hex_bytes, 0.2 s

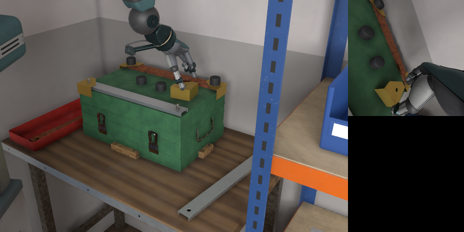R 36 412 1028, 37 92 -14, 41 -3 91, 49, tips 15 3 124, 15 90 126, 6 44 74. Base. Camera 634, 0 46 89, 100 1 0

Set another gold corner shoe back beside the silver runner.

8277F787D8008008007B5800800800800800800800800800800800800
